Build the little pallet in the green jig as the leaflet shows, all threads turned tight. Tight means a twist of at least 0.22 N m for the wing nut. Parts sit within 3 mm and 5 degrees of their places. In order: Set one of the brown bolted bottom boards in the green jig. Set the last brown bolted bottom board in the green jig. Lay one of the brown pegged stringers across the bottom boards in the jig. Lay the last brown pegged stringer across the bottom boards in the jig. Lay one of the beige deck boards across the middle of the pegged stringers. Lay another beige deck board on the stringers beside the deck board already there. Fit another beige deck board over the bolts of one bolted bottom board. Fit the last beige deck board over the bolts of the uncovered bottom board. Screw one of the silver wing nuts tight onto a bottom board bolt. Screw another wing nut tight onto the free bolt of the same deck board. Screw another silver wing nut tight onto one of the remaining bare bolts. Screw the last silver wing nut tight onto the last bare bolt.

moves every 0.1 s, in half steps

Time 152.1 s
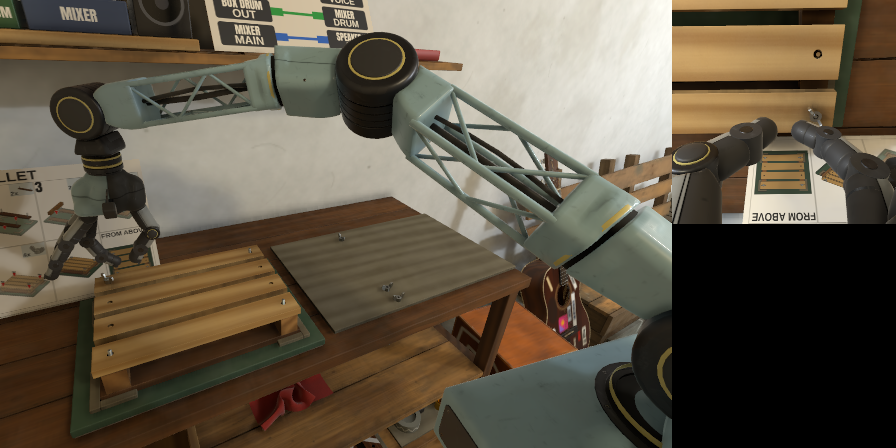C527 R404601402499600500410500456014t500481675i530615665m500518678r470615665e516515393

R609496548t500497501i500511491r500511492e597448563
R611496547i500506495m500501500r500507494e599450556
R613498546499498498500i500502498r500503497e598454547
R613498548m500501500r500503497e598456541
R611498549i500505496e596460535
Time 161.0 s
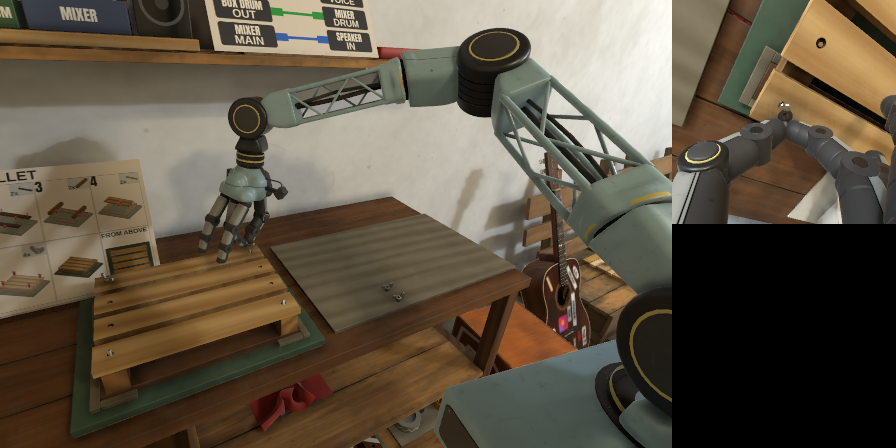C527 R453607436491599491446488417000t500490675i530596676m500510677r470595677e570510424

R500502500
R501500497
hold
R504500499
R503502501
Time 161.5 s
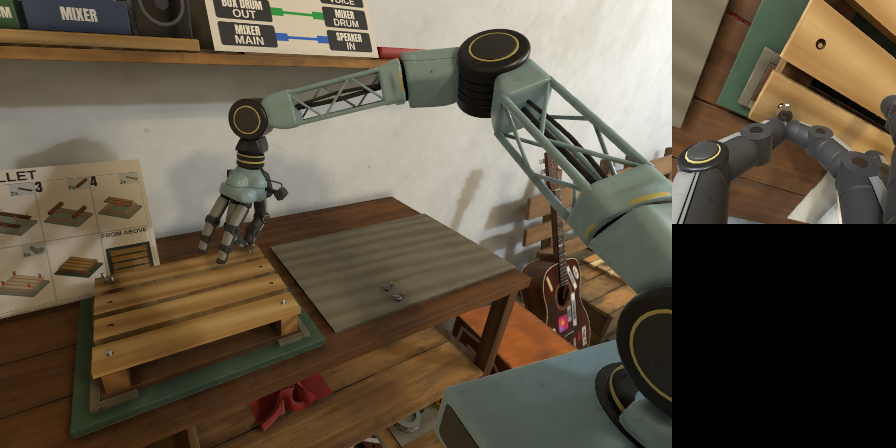C527 R453608435491599491446488417000t500490675i530596676m500510677r470595677e570510424

R501502504
R499502503
R498502501
R499502498
R501504497
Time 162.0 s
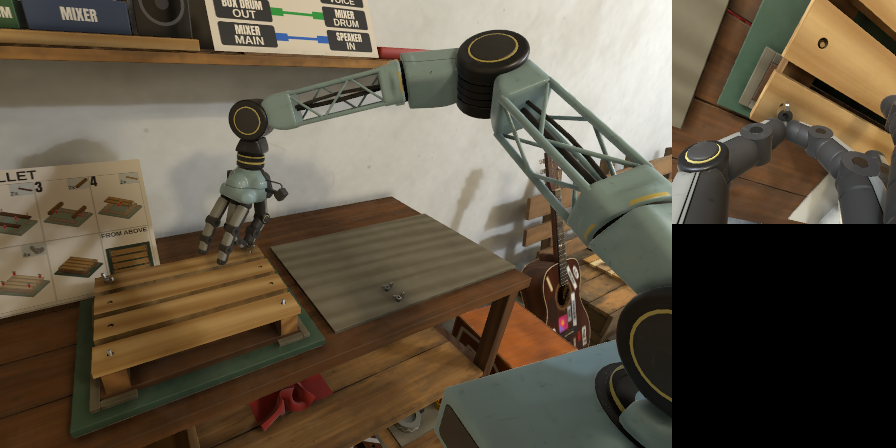C527 R453608436491599491446488417000t500490675i530596676m500510677r470595677e569510424

hold
hold
hold
R499496496511498490500t500521489i500499500m500465479
R495494493519496482500t500507497m500487495
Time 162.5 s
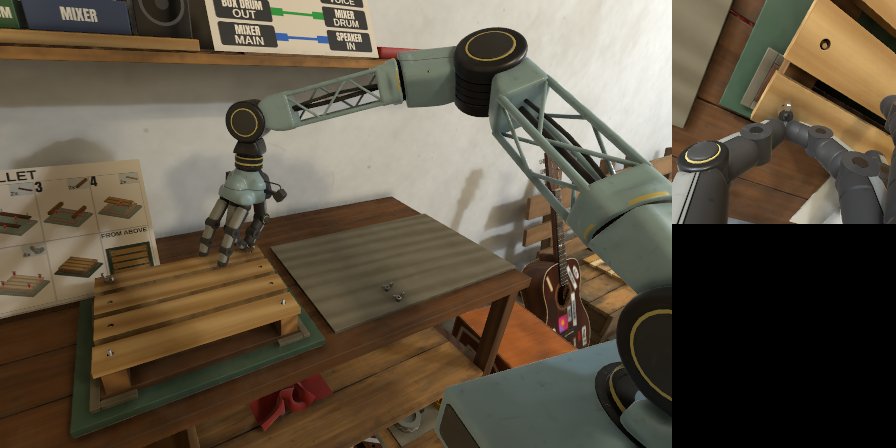C527 R453609436495600495446493416000t500490675i530595676m500510677r470595677e568509423

R497492491516498486500t500499500i500501500m500499500
R501492491i500501500m500501500
R510492492501500497500t500501499
R514494484t500500499m500500499e511494500
R522496473500502500500t500498499m500502499
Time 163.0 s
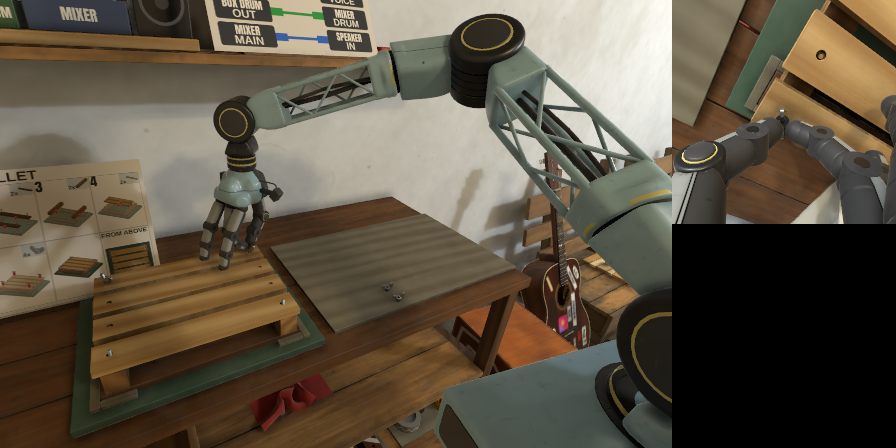C527 R454607433500600500447500415002t500486675i530596676m500511677r470595677e564505419

R526500461500504500500t500493499i500509495m500507500r500510495
R509500450500504500500t500489500i500516491m500509501r500517491
R481502447500504500500t500490500i500520487m500508501r500521487
R454502472500506500500t500493500i500516489r500518487
R444498499498506501500i500513490r500512491e452526498
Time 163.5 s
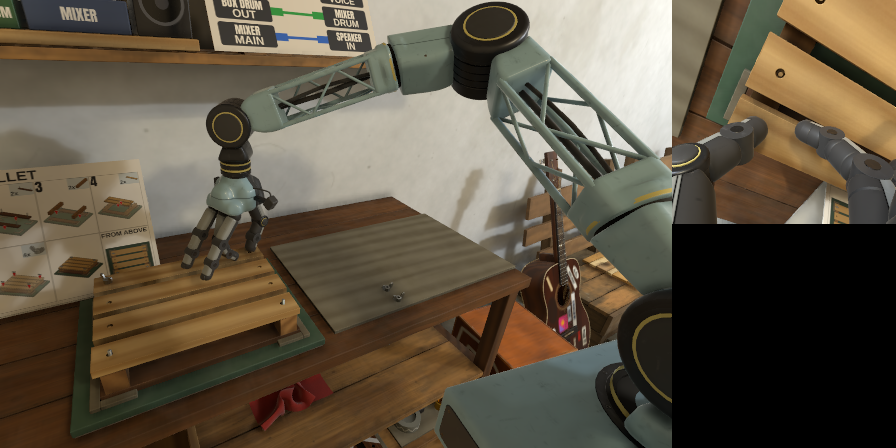C527 R451607424500600501443501418026t500472676i530617663m500521678r470618663e563501417

R461486516498506501500r500508493
R487476524500504500500t500502500i500505496
R518478538500504500500t500502500r500502498
R537492548500504500500t500502500i500501499r500503497
R534514541500506500500t500503500r500503497
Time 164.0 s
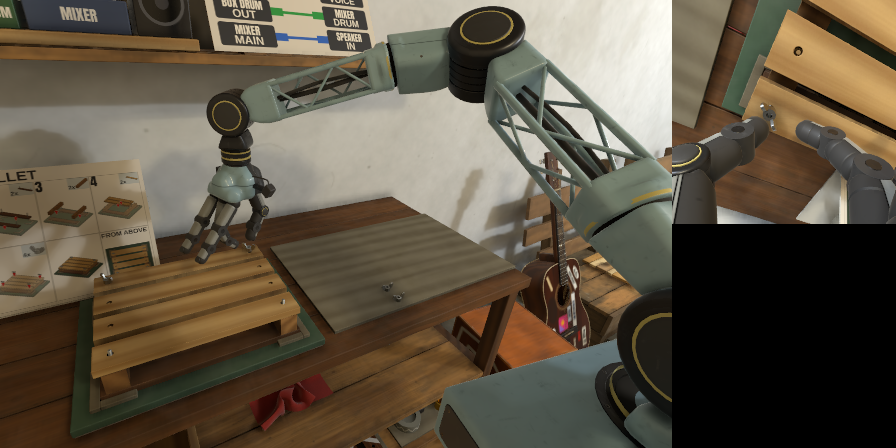C527 R453604432500600500439500421024t500474676i530624658m500521678r470620661e562503417

R521526516r500505496
R517522481500504500500i500503497r500505496e515500505
R520510461500506500500
R504498452501506502500r500503497
R476498451500506500500
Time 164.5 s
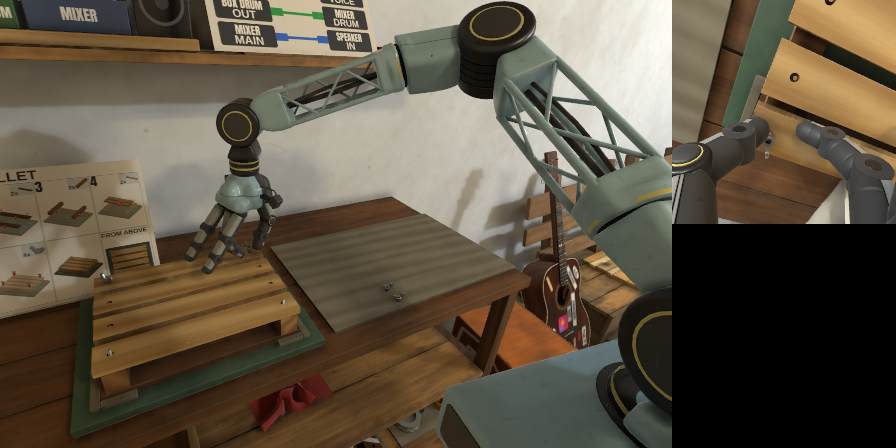C527 R455607426500600501435500424024t500474676i530622659m500521678r470624658e566501417

R451502477t500503500
R444498505500504500500
R463486522500506500500
R490474525500506500500t500503499e498504501
R524478536501504502500
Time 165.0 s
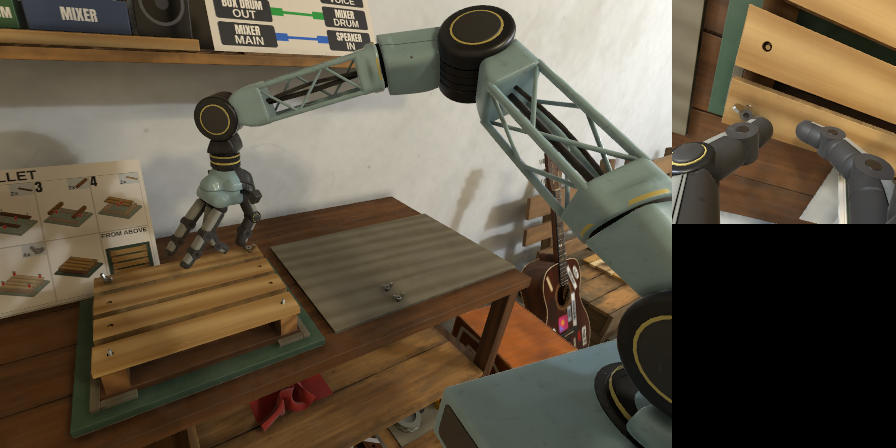C527 R448604428500600500432500427021t500478676i530622659m500521678r470625657e558503415

R544492544501504502500t500499500
R538512535500506500500
R521526511
R514524480500504500500
R515510458500506500500e511486496
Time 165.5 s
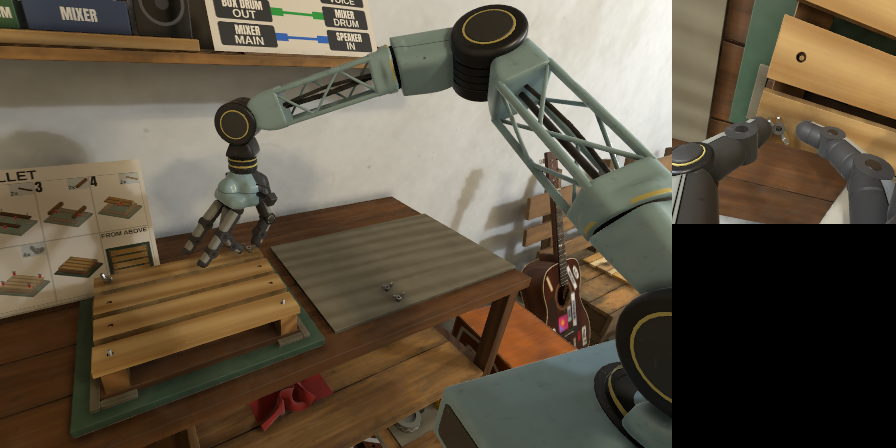C527 R455608431500600500429500430022t500476676i530622659m500521678r470625657e564502417

R499498449500506500500
R471498455500506500500
R449500482
R445498512500504500500t500503499
R466486525498506501500
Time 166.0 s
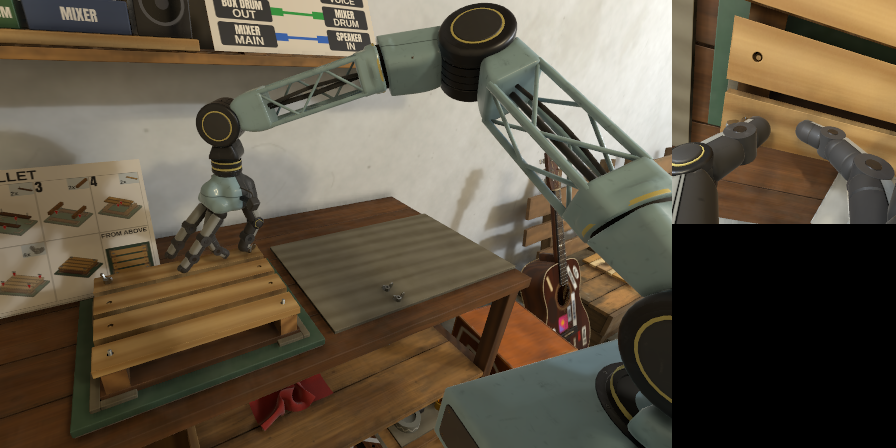C527 R447607426500600500426500433022t500476676i530622659m500521678r470625657e558502415

R494474525t500503499
R529476532501504502500e531490508
R548492540502506499500t500499500e543492512
R541514530500506500500
R522526509500504500500
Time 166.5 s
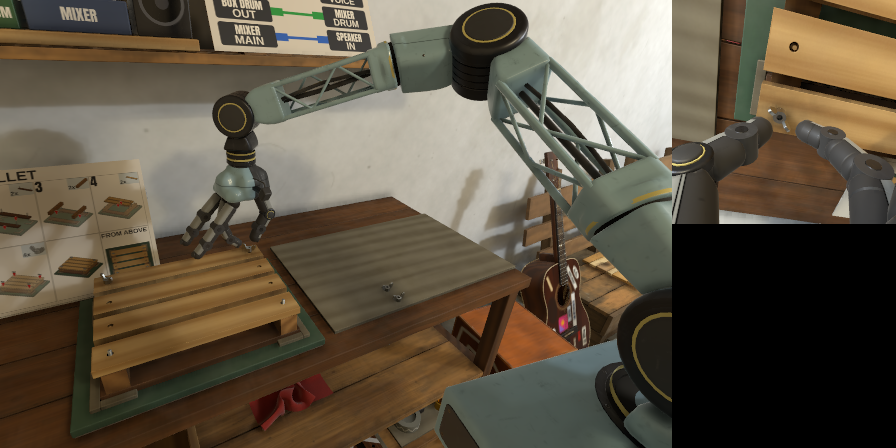C527 R454605433500600500422500437022t500477675i530622659m500521678r470625657e563502417

R511522479500504500500
R510510458500506500500
R492498450500506500500
R468498458500506500500t500501500
R447500487
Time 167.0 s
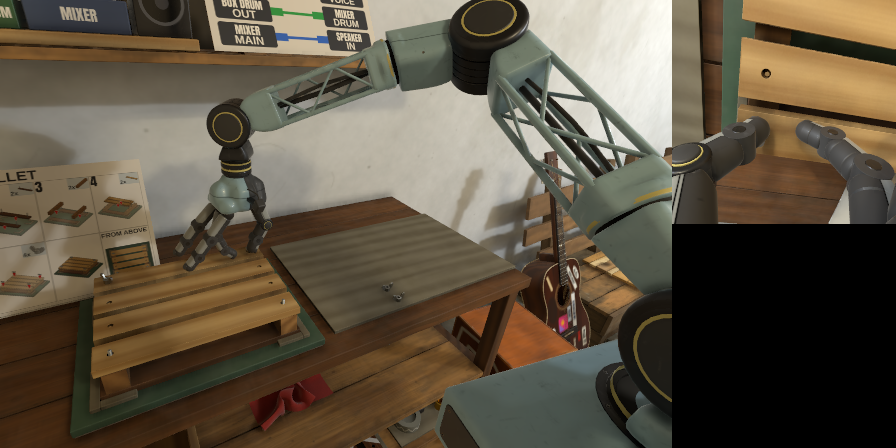C527 R451608425500600500419500441024t500474676i530622659m500521678r470625657e561499415

R447500517500504500500t500503500e456532501
R470486528500506500500
R497474527500506500500t500503500
R532476531501504502500
R553492534501504502500t500499500
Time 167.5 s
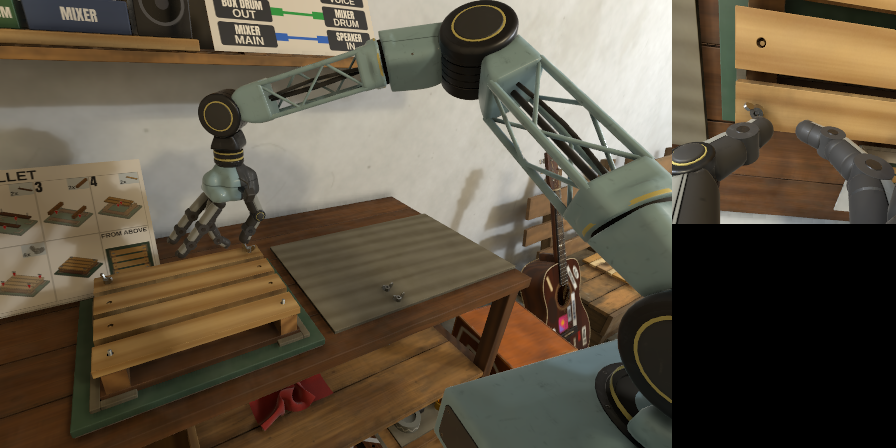C527 R450604431500600500417500444021t500478676i530622659m500521678r470625657e558501415

R546514526500506500500
R522524507500506500500
R509522478500504500500e506502504
R506510457500504500500
R487500452500506500500
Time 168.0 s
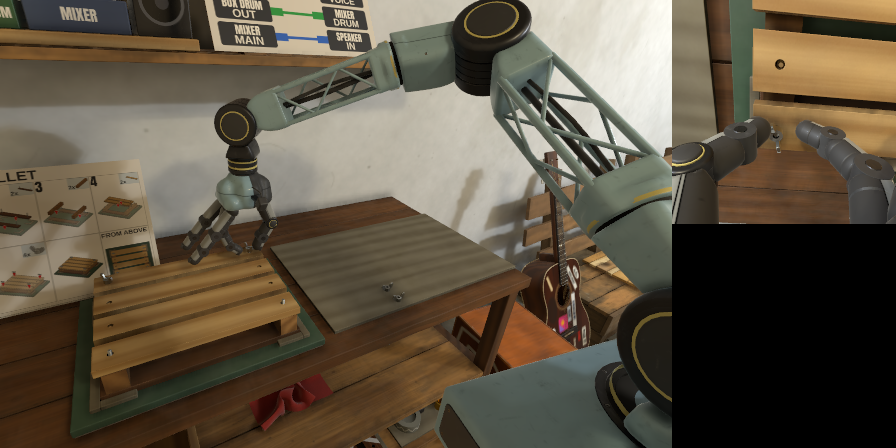C527 R455608429500600500415500448023t500475676i530622659m500521678r470625657e563500416

R462500460500506500500
R447502494
R451498522500504500500t500503499
R473484531500506500500
R501474525500506500500t500503499
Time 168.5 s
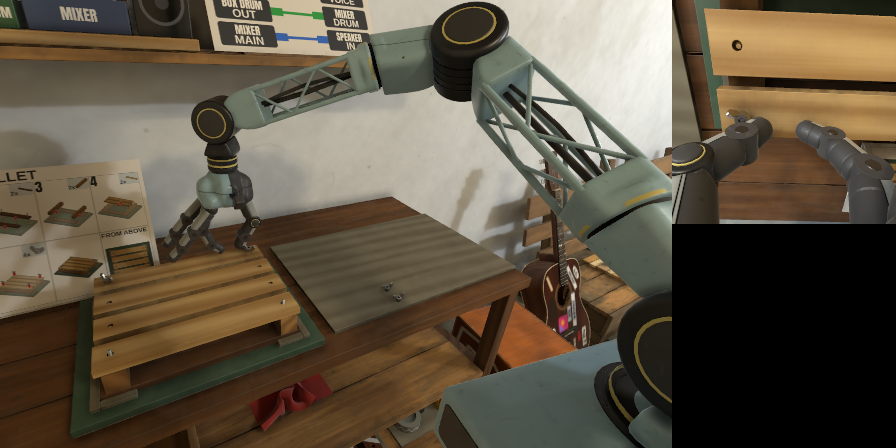C527 R445606429500600500412500452021t500477675i530622659m500521678r470625657e555502414

R537478525500504500500e535488509
R555492529501504502500t500499500
R547514523500506500500
R523524504500506500500
R506522476500504500500
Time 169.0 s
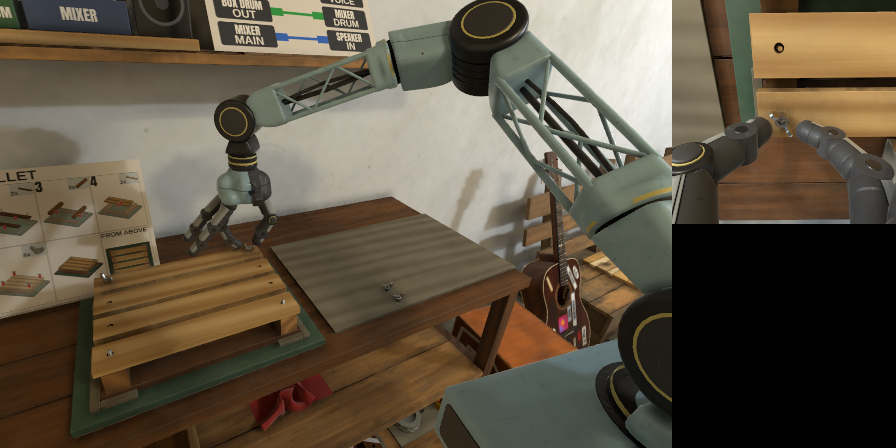C527 R454608433500600500410500456022t500477675i530622659m500521678r470625657e562500415

R501510457500504500500
R483498453500506500500
R458500466500506500500t500501500e465510491
R444502499500506500500
R453498528t500503500
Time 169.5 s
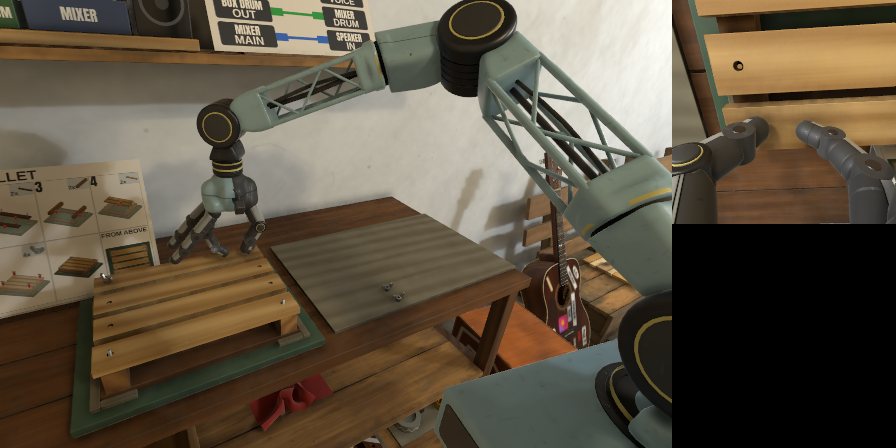C527 R447608427500600500408500461024t500474676i530622659m500521678r470625657e557500413

R476486532498502501500
R503474525t500503500
R540476522
R559488521
R547498517t500499500
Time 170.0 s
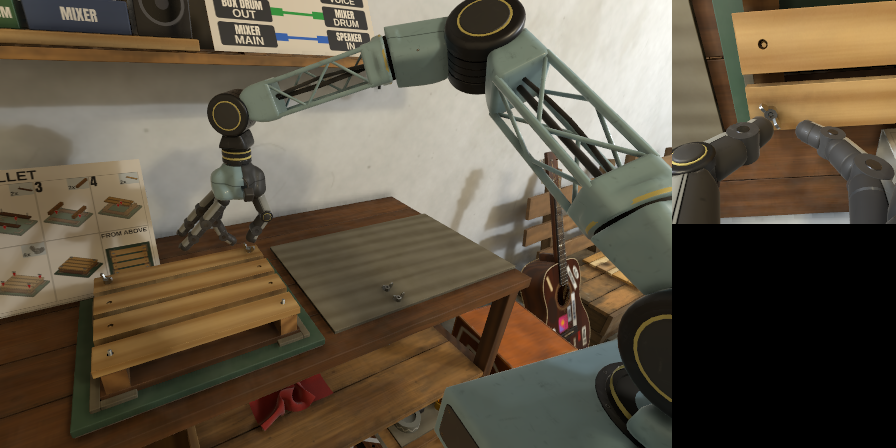C527 R453604434500600500408500461021t500478676i530622659m500521678r470625657e560499414

hold
hold
Rt500499500
R501502502
R501516502e498512507
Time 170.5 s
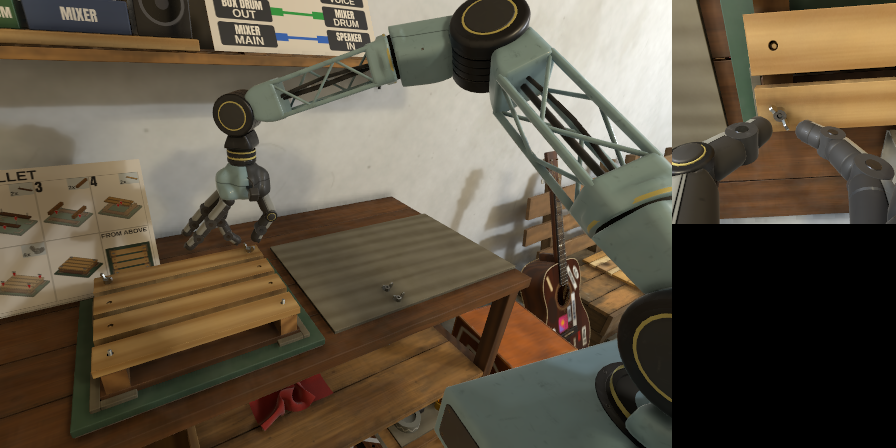C527 R453604434500600500408500461022t500477676i530622659m500521678r470625657e562498414

R501528497e498514507
R503524478500504500500e498502501
R500508458502506499500e495488491
R477498455502506499500
R456500467500506500500
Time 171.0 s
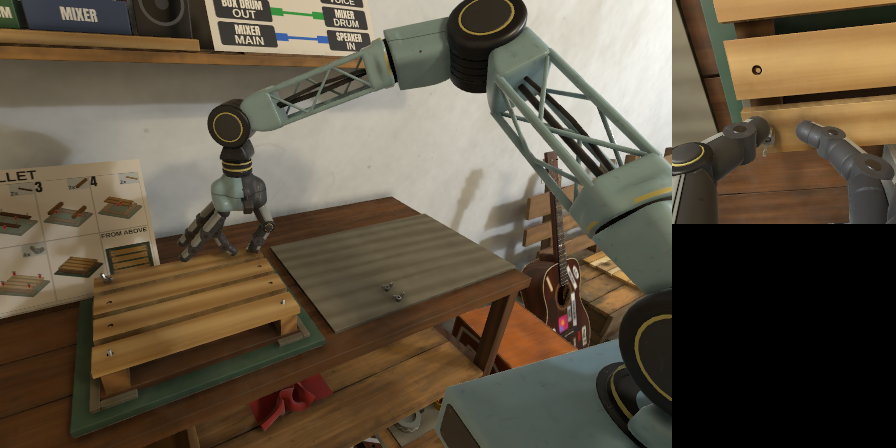C527 R451608427500600501407500464024t500474677i530622659m500521678r470625657e560498414

R446500503498506501500
R456498531500506500500t500503499
R479484537500506500500t500504499
R505474526501506502500
R539476520501506502500
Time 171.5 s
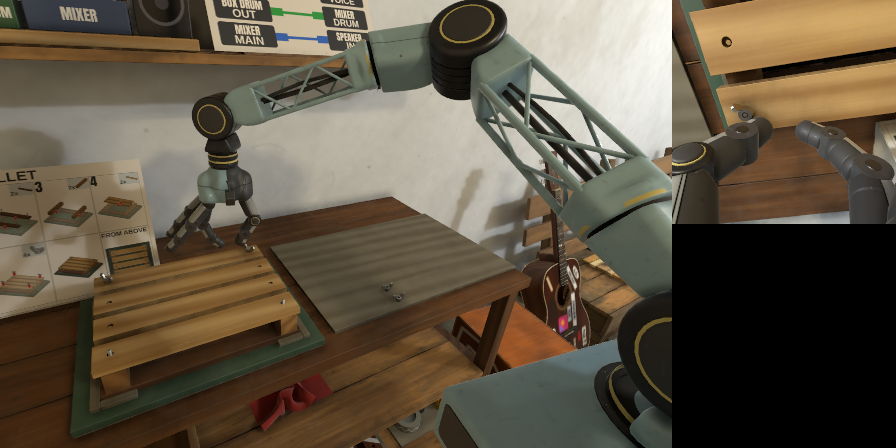C527 R446605432500600500405500470021t500478676i530622659m500521678r470625657e554501413

R560490519501508502500t500499500e552476509
R549514512500506500500e540490511
R525526499500506500500e516502509
R502522476499506498500
R491510457499506498500
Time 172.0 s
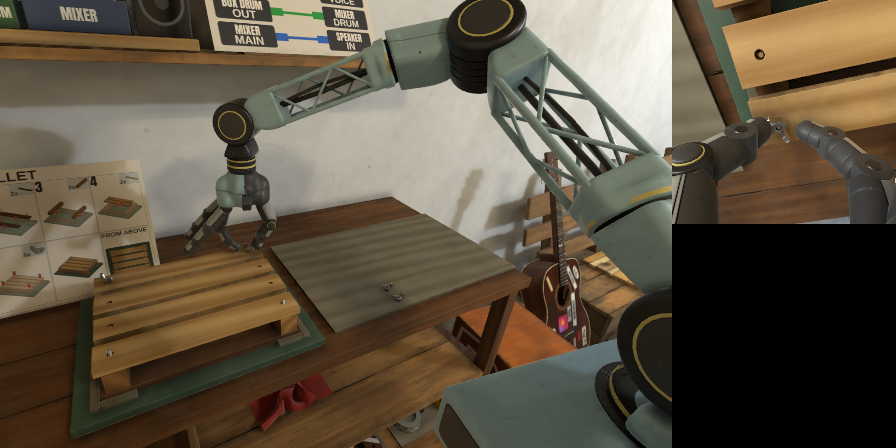C527 R453608432500600500403500475022t500476676i530622659m500521678r470625657e561499414

R472500457500506500500
R453500475500506500500
R448500510500508500500
R458498537t500501500i500502498m500498500
R484484538501504502500m500499500
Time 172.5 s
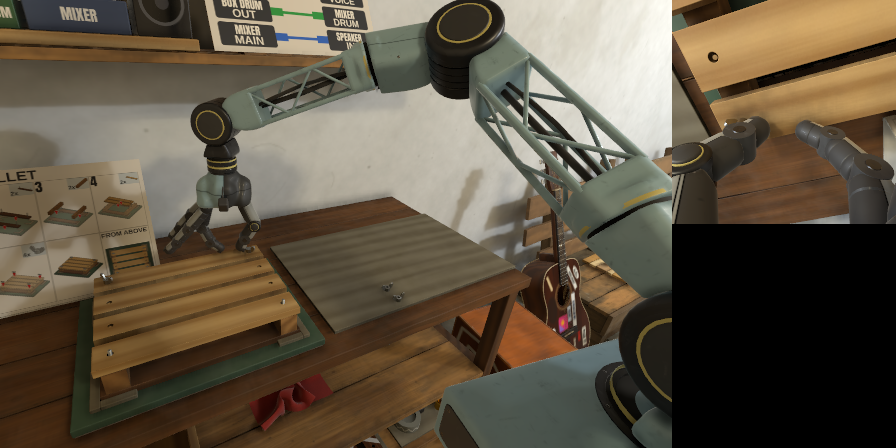C527 R444608431501600500402501481023t500475676i530622659m500521678r470625657e552501412

R509474524t500502499i500501499m500498499r500498502e517496505
R548478510r500497503
R571490502i500501499r500497503
R558500500m500499500
Rt500502501i500504496m500499501r500502498
